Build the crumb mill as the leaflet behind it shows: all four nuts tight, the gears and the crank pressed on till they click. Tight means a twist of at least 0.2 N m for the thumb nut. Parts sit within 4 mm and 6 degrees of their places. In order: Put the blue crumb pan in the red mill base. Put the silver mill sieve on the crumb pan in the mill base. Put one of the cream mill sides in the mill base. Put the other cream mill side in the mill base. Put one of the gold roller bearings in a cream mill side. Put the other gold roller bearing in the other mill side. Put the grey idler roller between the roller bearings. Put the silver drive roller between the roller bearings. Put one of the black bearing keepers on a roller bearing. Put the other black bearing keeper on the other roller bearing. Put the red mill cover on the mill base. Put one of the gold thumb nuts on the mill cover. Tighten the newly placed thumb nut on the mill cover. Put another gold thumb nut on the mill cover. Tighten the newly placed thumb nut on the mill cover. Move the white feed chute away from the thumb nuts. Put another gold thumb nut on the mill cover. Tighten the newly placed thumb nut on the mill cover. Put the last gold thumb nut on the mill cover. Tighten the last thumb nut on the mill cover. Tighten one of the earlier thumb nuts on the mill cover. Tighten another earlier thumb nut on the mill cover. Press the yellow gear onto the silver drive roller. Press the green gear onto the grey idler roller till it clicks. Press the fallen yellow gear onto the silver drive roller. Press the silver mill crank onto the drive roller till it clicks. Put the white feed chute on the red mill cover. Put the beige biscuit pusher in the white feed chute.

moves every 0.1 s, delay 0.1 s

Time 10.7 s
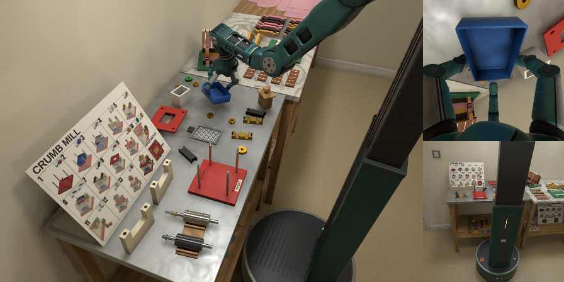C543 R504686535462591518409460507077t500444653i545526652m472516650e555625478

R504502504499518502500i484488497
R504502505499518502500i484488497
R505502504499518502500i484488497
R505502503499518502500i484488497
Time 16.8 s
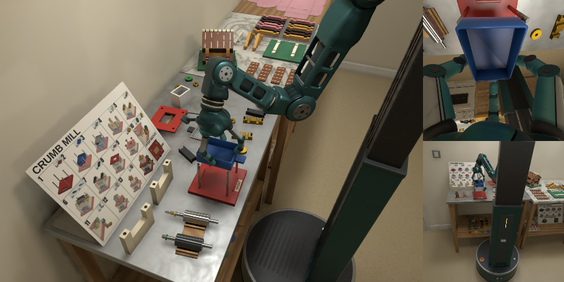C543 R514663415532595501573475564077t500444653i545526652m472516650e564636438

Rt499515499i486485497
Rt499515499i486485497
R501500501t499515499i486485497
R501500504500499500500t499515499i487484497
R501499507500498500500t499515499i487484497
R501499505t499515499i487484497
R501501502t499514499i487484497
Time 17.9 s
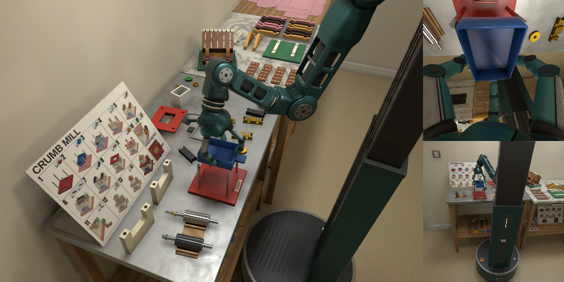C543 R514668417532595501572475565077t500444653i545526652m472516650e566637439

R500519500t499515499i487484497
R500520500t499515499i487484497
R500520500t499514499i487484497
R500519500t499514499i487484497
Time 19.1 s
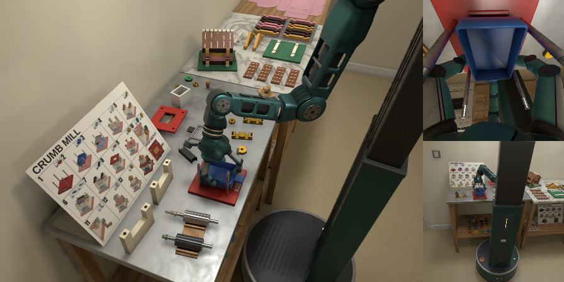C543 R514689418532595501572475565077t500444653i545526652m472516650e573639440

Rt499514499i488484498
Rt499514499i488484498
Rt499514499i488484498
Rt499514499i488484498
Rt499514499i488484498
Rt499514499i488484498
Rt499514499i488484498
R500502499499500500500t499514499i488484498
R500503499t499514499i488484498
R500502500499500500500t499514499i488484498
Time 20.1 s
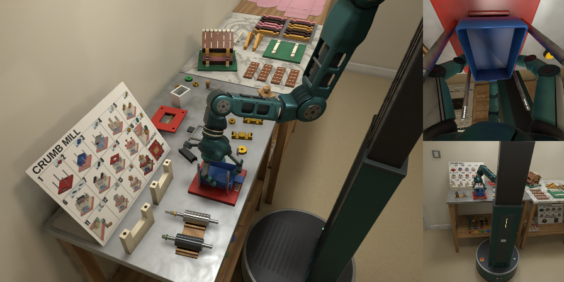C543 R514690417532595501572476565077t500444653i545526652m472516650e573639440

R499501500t499514499i488484498
R500502500t499514499i488484498
R500503500t499514499i488484498
R500504500t499514499i488484498
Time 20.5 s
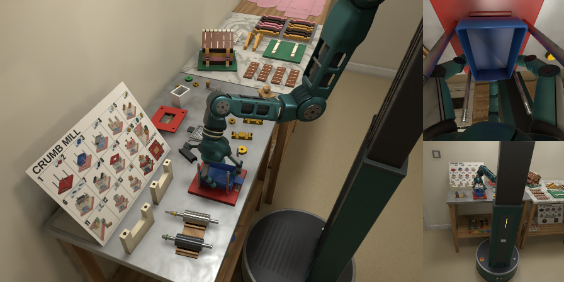C543 R514691417532595500572476565077t500444653i545526652m472516650e573639440

R500504500t499514499i488484498
Rt499514499i488484498
Rt499514499i488484498
R500500500t499514499i488484498
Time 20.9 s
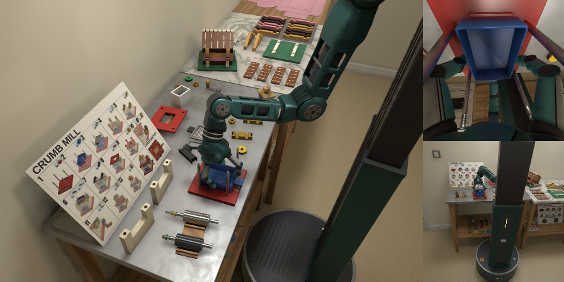C543 R514692417532595500572476566077t500444653i545526652m472516650e573639440

Rt499514499i488484498
Rt499514499i488484498
Rt499514499i488484497
Rt499514499i488484497
Rt499514499i488484498
Rt499511499i489490499
Rt500504500i497496500
Rt500499500i501500500
Rt500499500m499501500
Rt500498500i501501500m498501500
Rt500498500i502501500m497502500
Rt500494500i505503500m493504501
Rt500492500i507504500m485509502
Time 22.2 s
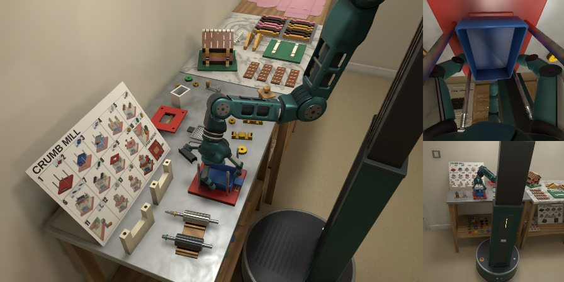C543 R514692417532595500572476565086t500440653i549528652m468518650e573639440

Rt500495500i504502500m481511502
Rt500501500i501500500m485509501
Rt500504500m491505500
Rt500504500
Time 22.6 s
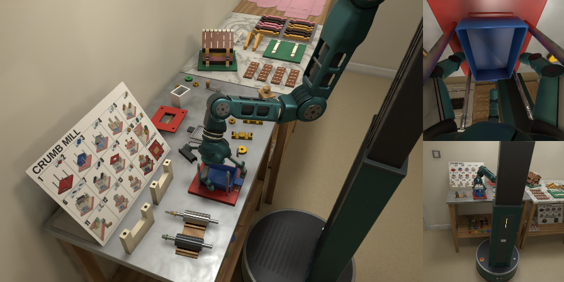C543 R514692417532595500572476565105t500437653i553530652m450529652e573639440

Rt500503500
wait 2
R500489500
R500477500
R500467500
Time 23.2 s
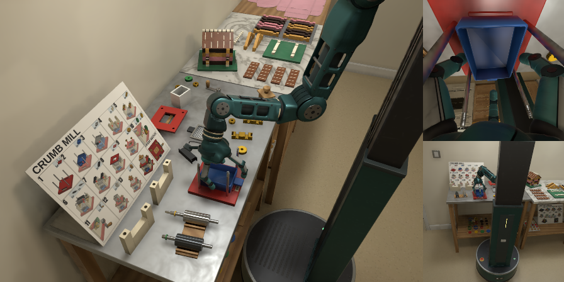C543 R514687417531595500572476566104t500440653i553530652m449530652e573639440

R500460500500500499500
R500453500
R499451501
R497460504501497500500
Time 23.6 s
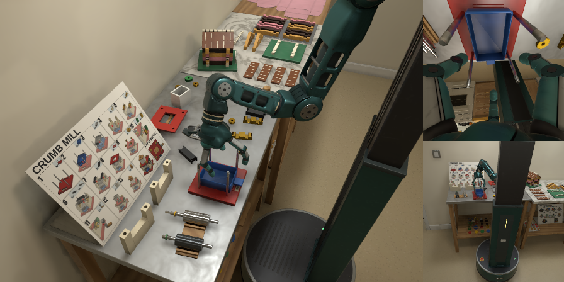C543 R514671417531595500572476566104t500440653i552530652m449530652e567637439

R494473508502493500500
R490489514502489500500
R486502519503486501500
R484509523505483502500
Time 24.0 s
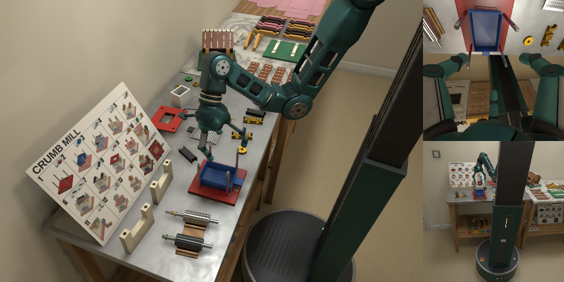C543 R510661422530595506563475573104t500440653i552530652m449530652e560635439

R483512525505482503500
R484513526505482503500
R485513526505482503500
R485513525506483503500
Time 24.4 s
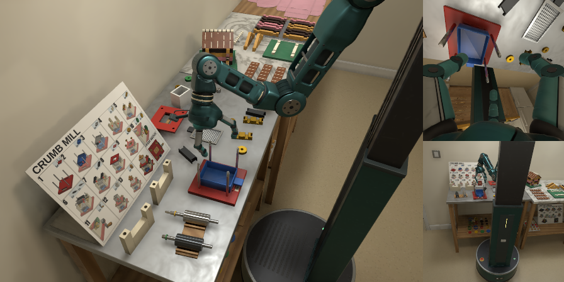C543 R503667433523595520543472586104t500440653i552530652m449530652e557634441

R486513525506483502500
R487513525505482502500
R488513525505482502500
R489512524506482502500
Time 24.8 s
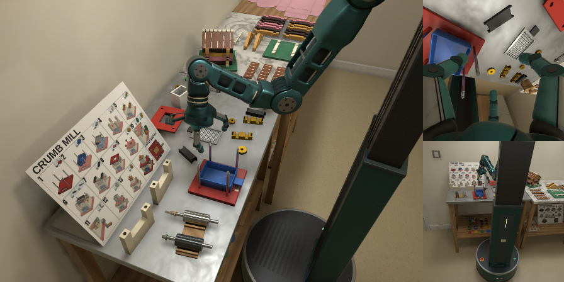C543 R497672445513594532520466592104t500440653i552530652m449530652e555633443

R490511522506482501500
R490511521505482501500
R490511521504482501500
R491510520504482501500
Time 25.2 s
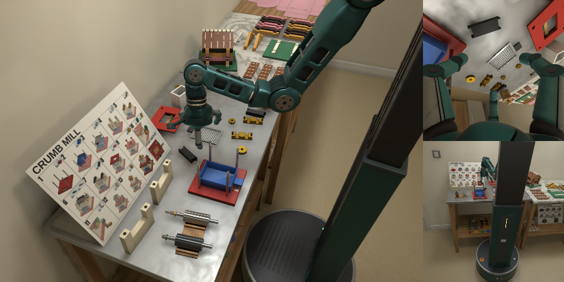C543 R492678455501591541496459591104t500440653i552530652m449530652e554633445

R493509518505482500500
R494509517505482499500
R494509516504482499500
R493508515504482499500
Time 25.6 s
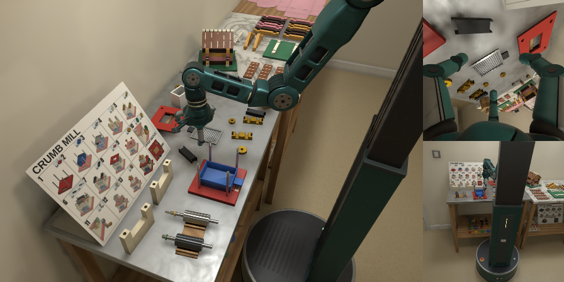C543 R488682464488588546468453582104t500440653i552530652m449530652e554633446

R494507514504482499500
R495507513504482499500
R496507512503482498500
R497506511503482497500
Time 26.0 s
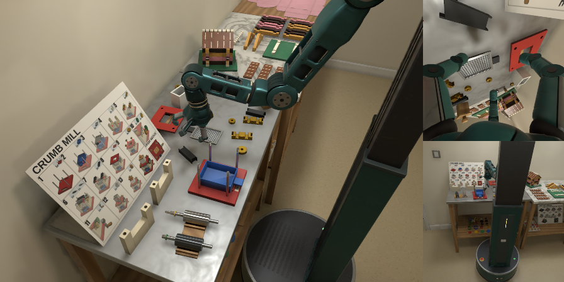C543 R485685469478586546449449570104t500440653i552530652m449530652e554633447

R497505510503482497500
R497505508503482497500
R498505508503482497500
R498504508503482497500
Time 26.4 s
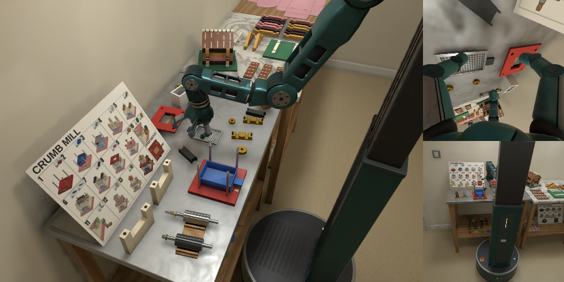C543 R483687473468585542428450548104t500440653i552530652m449530652e554633448

R499504507502482496500
R500504506502482496500
R500503505502482496500
R501503504502483495500
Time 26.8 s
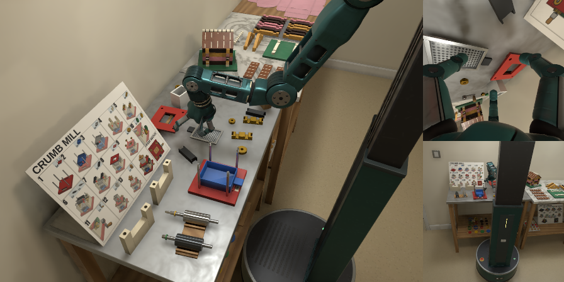C543 R483689476463586535415453525104t500440653i552530652m449530652e555633449

R501502504502483495500
R501502504502482495500
R502502504502482494500
R503501503502483494500
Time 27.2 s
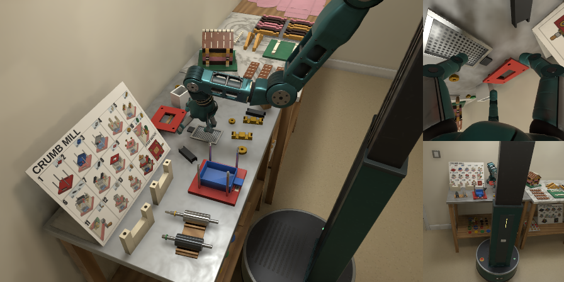C543 R483690477461588528409459503104t500440653i552530652m449530652e555633449

R503500503501483494500
R504500503501483493500
R504500503502483493500
R504500503502483493500
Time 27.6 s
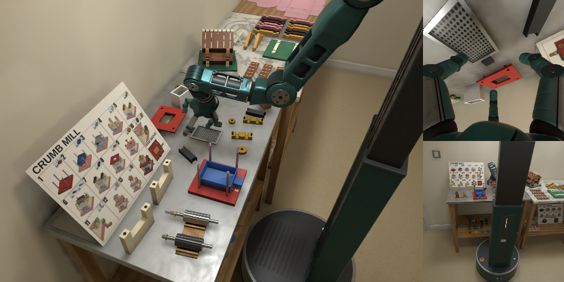C543 R485690479464591519408469474104t500440653i552530652m449530652e554633450

R505499503501483493500
R505498504501484493500
R505498504501485493500
R505498503501486493500
